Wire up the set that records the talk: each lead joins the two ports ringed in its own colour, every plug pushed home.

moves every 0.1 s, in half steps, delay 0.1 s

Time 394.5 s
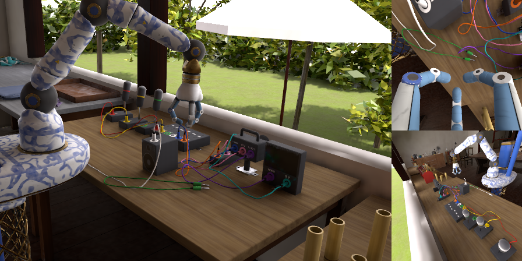C518 R499598561493600497596505471027t500479632i519511633m481511633e427508555

R521500475 B500516500
R522500473 B500516500
R521500475 B501516501
R519500476 B501516501
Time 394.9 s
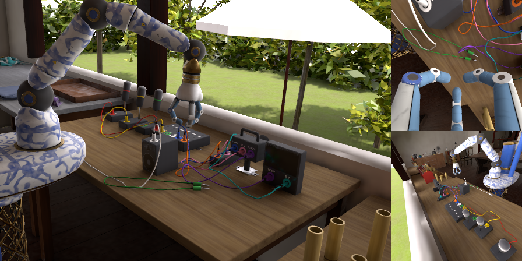C518 R499598561493600496596506471027t500479632i519511633m481511633e426511558

R520498478 B500516500
R521500475 B500515500
R519500476 B500515500
R518500479 B500514500
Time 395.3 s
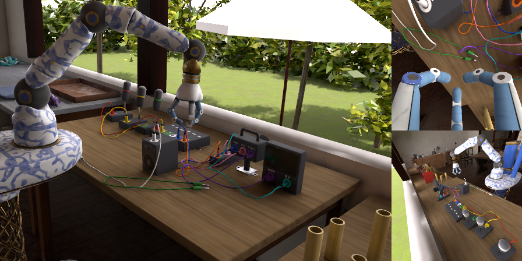C518 R499598561493600496596505472027t500479632i519511633m481511633e425514562

R518498479 B501514500
R518500479 B501513500
R517502482 B500513500
R515500481 B500512500
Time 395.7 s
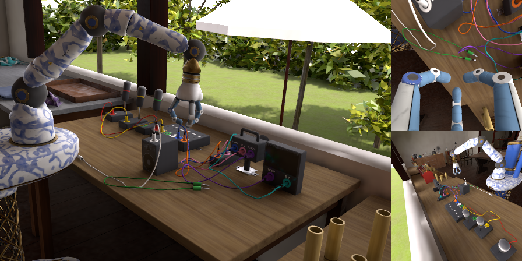C518 R499598561493600496596506471027t500479632i519511633m481511633e424517565

R513498482 B500512500
R516500483 B500511500
R512500484 B500510500
R512500484 B501510500
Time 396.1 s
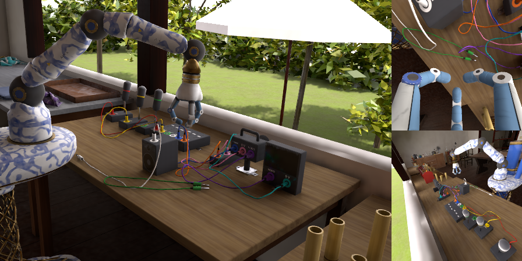C518 R499598561493600496596505472027t500479632i519511633m481511633e423520567

R513500486 B501509500
R510500490 B500508500
R510500488 B500508500
R508498489 B500507500
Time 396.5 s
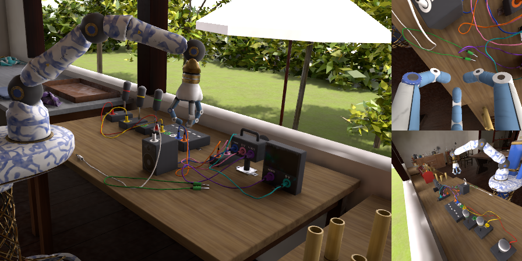C518 R499598561493600496596506471027t500479632i519511633m481511633e423522568

R508500494 B500506500
R507502492 B500505500
R505498493 B500504500
R504498495 B500503500
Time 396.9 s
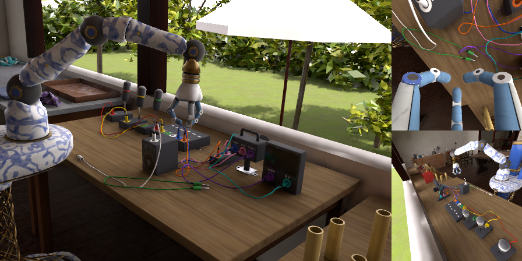C518 R499598561493600496596505471027t500479632i519511633m481511633e423524569

R504500495 B500502500
B500502500
hold
hold
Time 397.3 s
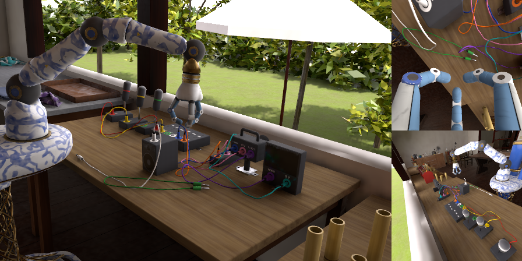C518 R499598561493600496596505471027t500479632i519511633m481511633e423525570

hold
hold
hold
R504512495501502497500
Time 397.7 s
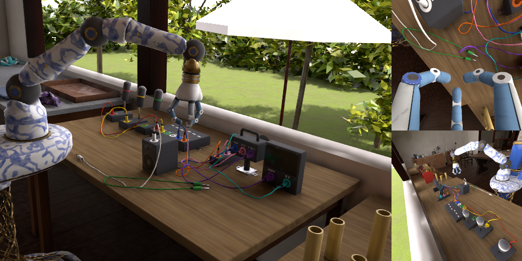C518 R499598561493600496596505471027t500479632i519511633m481511633e423525570

R509526491500504496500
R509538491502510490500
R505546493502516483500
R505552493503522476500
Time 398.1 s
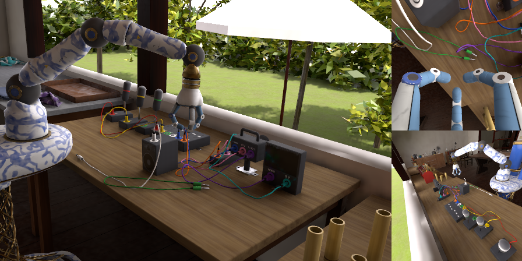C518 R501605559499600497594500466027t500479632i519511633m481511633e422524569

R507558492505528472500
R508566489510532468500
R508570489513536461500
R506572490517536459500
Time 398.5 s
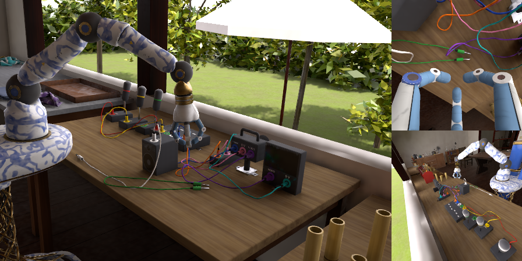C518 R503619558521598501582483445027t500479632i519511633m482511633e418520567

R507570492519534463500
R506568490517530468500
R504564491515526474500
R503562494513520477500
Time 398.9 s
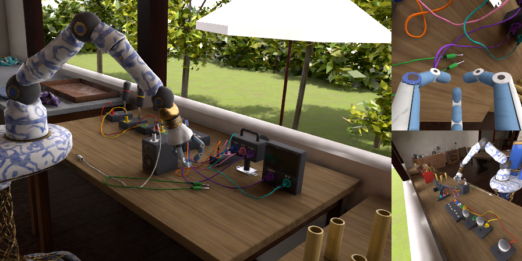C518 R505634556545589504560473424027t500479632i519511633m482511633e419523558

R503556496509512484500
R502548499507506492500
R502538499
R502520499
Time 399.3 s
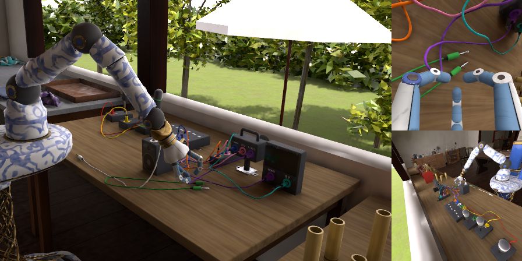C518 R506646555554584506551473418027t500479632i519511633m482511633e421530550

hold
hold
hold
hold
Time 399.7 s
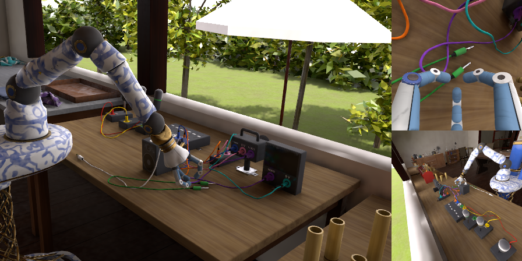C518 R506647555554584506551473418027t500479632i519511633m482511633e421531549

R507514501500504500500
R514526501500506500500
R513526502497506499500
R507522501497504499500
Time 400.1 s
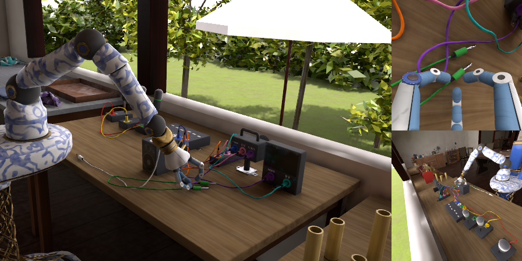C518 R508651555554584504548473417027t500479632i519511633m482511633e425534552

R505520502500502500500
R502518499
Rt500499501
R501512497
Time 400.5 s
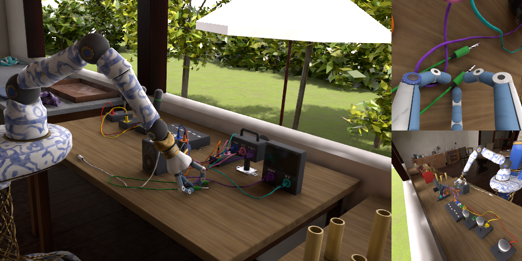C518 R509654555554584504547473416026t500480631i519511633m482511633e426536552

Rt500498502
hold
Rt500497503
R502510495m499499501
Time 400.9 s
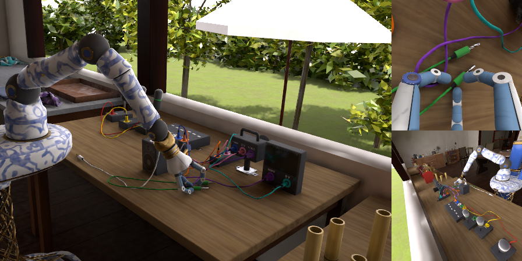C518 R509654555554584504547474416026t500480631i519511633m482511632e426536552

R503508494t500501502i497499500m501498501
Rt500504501i496497500m504497500
Ri496497500
Rt500504500i496497500m504497500
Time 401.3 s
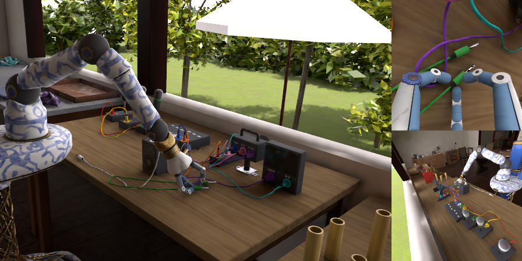C518 R509654555554584504547474416021t500482632i516509633m484509633e426536551

Rt500504501i495498500m504498500
Ri499500500m504498500
Rt500504501i500501500m500501500
Rt500499500i499500500m501500500
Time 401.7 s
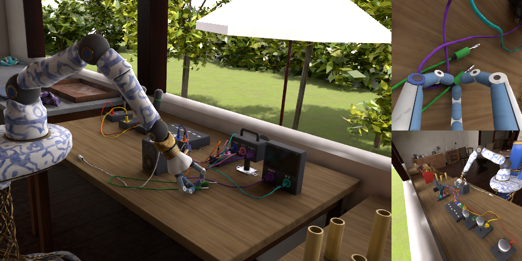C518 R509654555554584503547473416015t500486633i515508633m487507633e426537551

Rt500502498i494497497m505497497
Rt500502498
R499504498
R499494498
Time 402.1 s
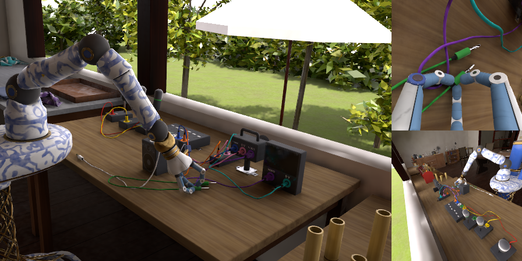C518 R509654555554584503547473416012t500486632i513507630m489507632e426537551

R500480500
R500468500t500502499i498499500m503498498
R500464500t500503499i497499500m504498498
R500468500t500502499i498500500m503498498
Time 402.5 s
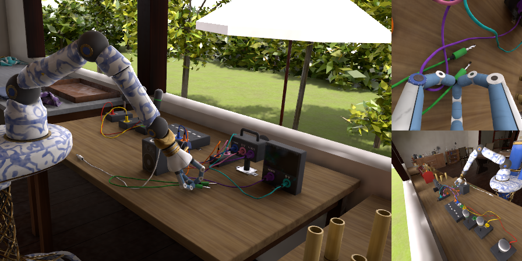C518 R509649554554584503547473416006t500488631i509505630m491505631e424532553

R500476500t500503499i497499499m504497498
R500486500t500504498i497498498m505496496
Rt500505498i496498498m506495496
Rt500503499i499500500m503497498
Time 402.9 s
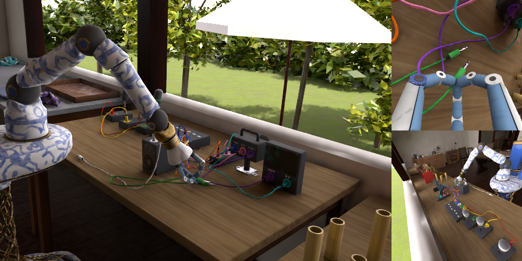C518 R509645554554584503547473416003t500489631i506504629m492506631e422530554

Rt500503498i499500500m505496497
Rt500505497i497499499m507495495
hold
hold
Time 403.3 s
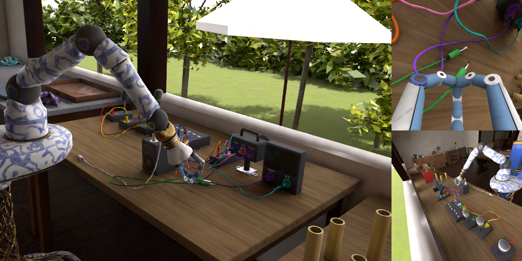C518 R509645554554584503547473416002t500490632i506503629m492506632e423530554

Ri497498498
Rt500505497
Re502498508
hold
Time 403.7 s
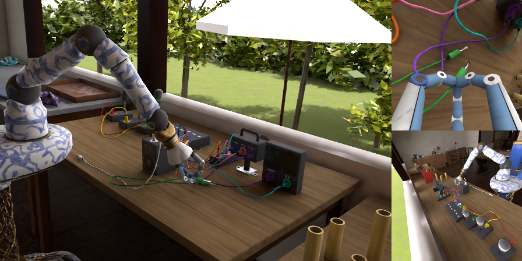C518 R509645554554584503547473416002t500490632i506503629m492506632e423530554

R501498502e503498510
Re502498512
R496486502
R488466504499498498500e485470519
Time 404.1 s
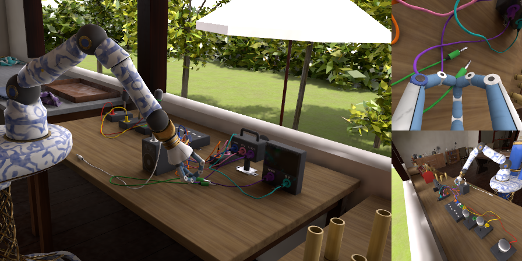C518 R509643555554584503547473416002t500490632i506503629m492506632e422529557

R473448512497496499500e470452525
R459434520493492499500
R445426525491488500500t500506497i496498498m508494494
R436424530491486500500t500507496i495497497m509493493
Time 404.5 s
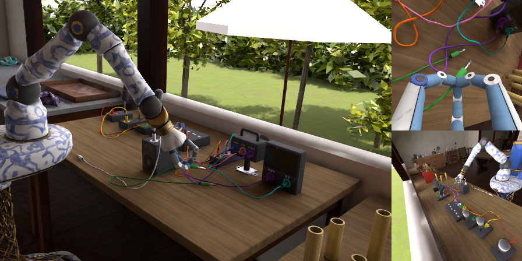C518 R500629558555583502552468421002t500490632i506503629m492506632e413516562

R433424531491486500500t500508495i494497496m510492492
R433424531488484499500m511492492
R433424531488482499500i493496495
R430424531488482499500m511492491
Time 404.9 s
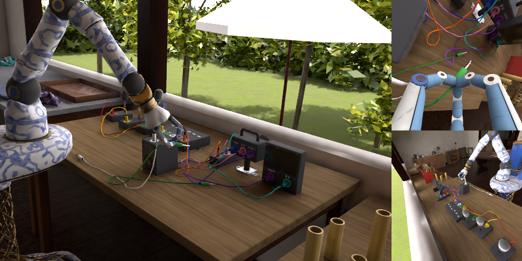C518 R485612565556583502560461430001t500490632i506503630m492506633e394501572

R430424531487480500500
R431424532485480501500
R431424532485480501500
R432426530484478500500
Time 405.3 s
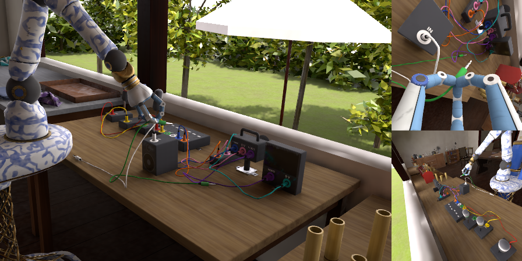C518 R470595573557582502569454445001t500490632i506503630m492506633e371493579

R432424530484478500500
R434424529482478500500
R435422530479476500500
R436420532481476499500
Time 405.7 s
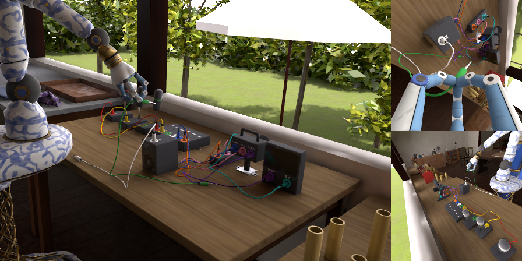C518 R455578579558582501577446465001t500490632i505503630m492506633e345493573

R444428544482476500500
R458442561480474501500
R466464580479474500500
R464484594481474499500
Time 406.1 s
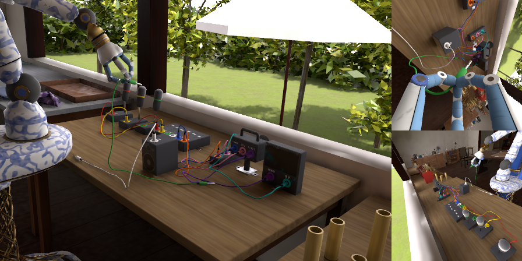C518 R444566592558581501581442489001t500490632i505503630m492506633e331496570

R460494599481474499500
R457498598479474500500
R456498596479472500500
R455498599479472500500
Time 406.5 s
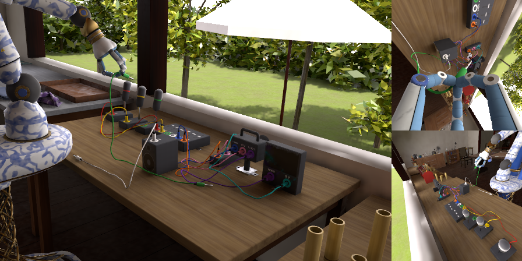C518 R434565613559580499580441514001t500490632i505503630m492506633e330497572

R454498600481472499500
R455498599481472499500
R455498599479472500500
R456498601479472500500
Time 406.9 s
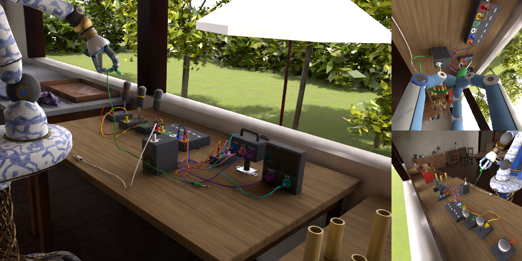C518 R424565635561580499573445540001t500490632i505503630m492506633e336495575

R457498598479472500500
R454498597479472500500t500507496i495497497m509493493
R454500597479474500500
R455500599479474500500i496498497
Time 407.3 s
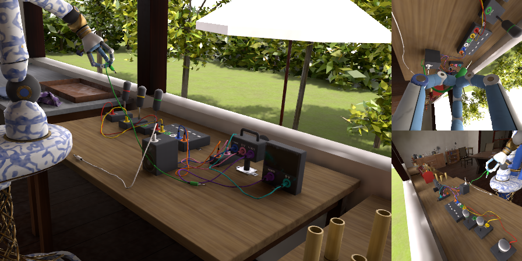C518 R413564657562579498562453563001t500490633i505503630m493506633e351492584

R456500596479474500500i494497496m510493492
R456498596479474500500t500508494i493496495m511492491
R456498596481474499500t500509494
R455500599480474497500
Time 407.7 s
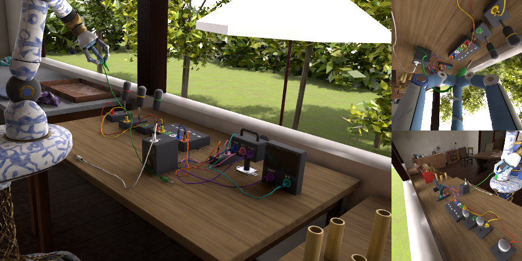C518 R403564678562578498548464580001t500491633i505503630m493506633e372497601

R454500597478476498500
R456500596479476500500i492496494m512491490
R460504599481474499500
R467512599481476499500
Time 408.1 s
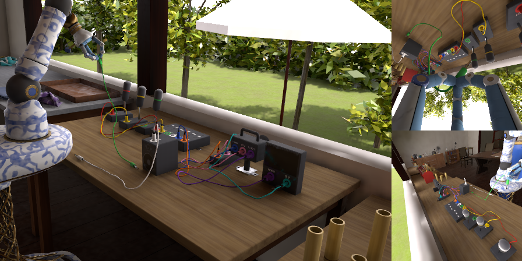C518 R393564700563578497531478593001t500491633i505503630m493506633e378509625

R494534582481478499500
R529558562483476498500
R556568536483476498500
R572570511483478498500
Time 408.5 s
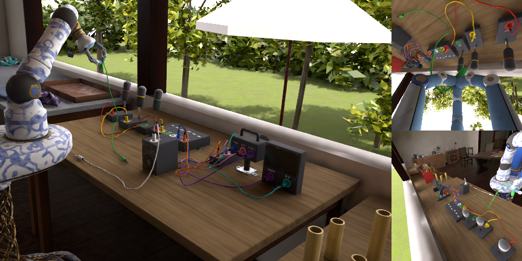C518 R397575714564577496515493599001t500491633i505503630m493506633e378521639

R580572496484480500500e550516496
R580572489484480500500e553516492
R580572489484480500500e546518493
R578572490486482499500e543524495
